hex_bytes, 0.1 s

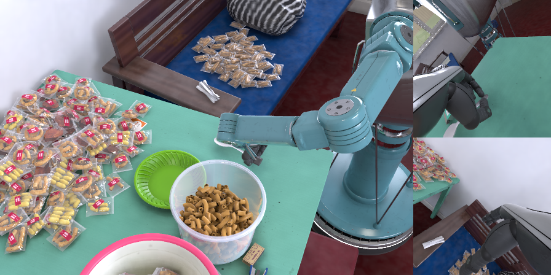R 95 804 1305, 0 100 0, -93 0 38, 96, tips 15 -12 123, 21 106 124, 4 106 125. L 139 1060 844, -3 100 -3, -64 -4 -77, 0, tips 18 -36 106, 19 -56 108, 6 -43 70. Camera 1085, 0 75 66, 100 -1 0

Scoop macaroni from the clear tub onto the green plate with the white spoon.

8008008008008008000008008008008008008008008008007F980375A800800800FF28008008008008008008017FF7E8
